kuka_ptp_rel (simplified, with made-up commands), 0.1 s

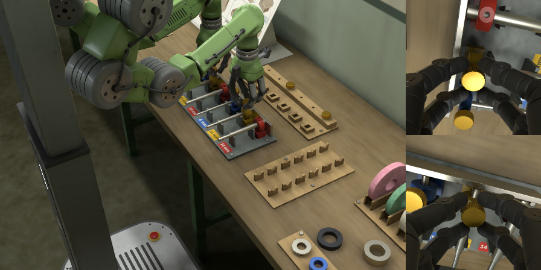R joints -17 -43 90 55 134 128 -136, 405 -102 89, 0 0 -100, 28 -96 0, 8, tips 18 -13 146, 18 12 147, -18 11 147, -18 -12 146. L joints -18 -18 45 91 105 165 133, 404 91 90, -1 0 -100, -98 -17 1, 8, tips 19 12 146, 18 -12 146, -18 -12 147, -18 12 147. Torso joints 787. Base. Camera -245 -1126 1001, 34 68 -65, 88 -48 -4

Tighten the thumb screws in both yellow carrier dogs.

R: PTP_REL {A1 -0.03, A2 -0.20, A3 0.63, A4 -0.32, A5 -0.07, A6 0.20, A7 -12.60}
R: GRIP(8.5)
L: PTP_REL {A1 0.03, A2 0.14, A3 -0.02, A4 0.07, A5 -0.75, A6 0.92, A7 11.65}
L: GRIP(8.4)
SET_torso({t1 -1.5})
